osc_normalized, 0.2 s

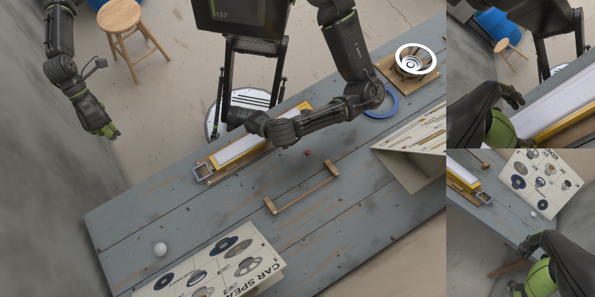R 461 -333 156, -1 0 -100, 71 70 0, 42, tips 15 18 124, 23 75 125, 6 75 125, -10 41 66, -21 39 60. L 330 129 59, 1 1 -100, 70 72 1, 58, tips 15 -8 124, 24 -81 126, 6 -81 125, -10 -41 59, -21 -40 54. Base. Camera 743 180 951, -34 -17 -93, -25 96 -8

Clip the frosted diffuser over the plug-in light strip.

[0.000, 0.000, 0.000, 0.000, 0.000, 0.000, 0.13, 0.000, 0.000, 0.000, 0.000, 0.000, 0.000, 0.000, 0.000, 0.000, 0.000, 0.000, 0.000, 0.000, 0.000, 0.000, -0.001, 0.001, 0.013, 0.000, 0.000, 0.000, -0.15, 0.000, -0.007, 0.003, 0.000, 0.000, 0.000, 0.000, 0.000, 0.000, 0.000, 0.002, 0.012, 0.000, 0.000, 0.000, 0.000, 0.000, 0.000]
